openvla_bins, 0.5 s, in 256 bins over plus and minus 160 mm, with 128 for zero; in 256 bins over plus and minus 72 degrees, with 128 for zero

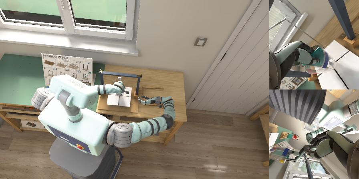R 46 62 1423, -77 -41 50, -64 37 -68, 22, tips 12 22 104, 20 56 105, 5 57 105. L -119 -7 1555, -10 48 87, -7 87 -49, 0, tips 13 -33 105, 20 -45 105, 5 -45 105. Base. Camera 1486, 7 -53 -84

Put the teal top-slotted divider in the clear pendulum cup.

128 128 128 128 128 128 70 128 128 128 128 128 128 128 128 128 127 131 132 128 128 128 0 128 130 129 128 127 128 128 128 128 128 128 128
